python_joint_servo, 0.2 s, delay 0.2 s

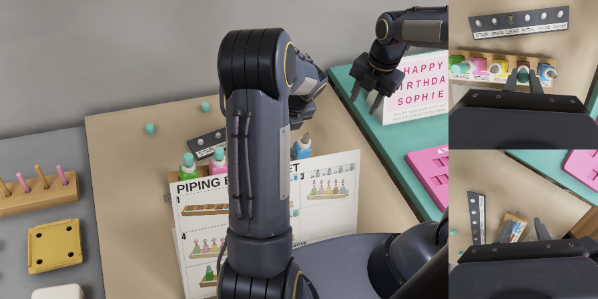R joints -31 30 -39 98 -2 57 57, 467 -228 232, 0 0 -100, -86 -51 0, 47. L joints -31 45 2 98 -41 43 62, 482 -15 175, 25 0 -97, 2 -100 0, 24. Torso joints 571. Base. Camera -137 352 951, 59 -21 -78, -28 -96 5
right.servo_j([-0.546, 0.522, -0.672, 1.709, -0.037, 0.989, 0.997])
right.gripper.move(0.047)
left.servo_j([-0.534, 0.788, 0.036, 1.702, -0.712, 0.745, 1.085])
left.gripper.move(0.024)
torso.move(0.571)
base.move(0.000, 0.000, 0.000)

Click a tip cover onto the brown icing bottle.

left.servo_j([-0.543, 0.798, 0.030, 1.712, -0.723, 0.725, 1.099])
left.gripper.move(0.000)
